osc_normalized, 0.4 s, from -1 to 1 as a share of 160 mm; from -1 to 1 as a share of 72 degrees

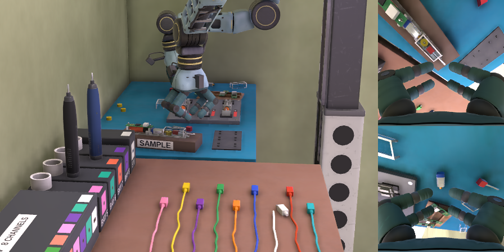R 366 -217 32, -18 -6 -98, 30 -96 0, 24, tips 19 -20 109, 19 20 109, -19 20 109, -19 -20 109. L 292 278 74, 0 0 -100, -77 -64 0, 22, tips 19 19 109, 19 -19 109, -19 -19 109, -19 19 109. Base. Camera 160 1763 526, 9 -95 -30, -100 -9 0

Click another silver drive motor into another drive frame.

[0.005, -0.001, -0.020, 0.000, 0.000, 0.000, 0.56, 0.000, 0.000, 0.000, 0.000, 0.000, 0.000, 0.000, 0.000, 0.000, 0.000, 0.000, 0.000, 0.000, 0.000, 0.000, 0.000, 0.000, 0.000, 0.60, 0.000, 0.000, 0.000, 0.000, 0.000, 0.000, 0.000, 0.000, 0.000, 0.000, 0.000, 0.000, 0.000, 0.000, 0.000]
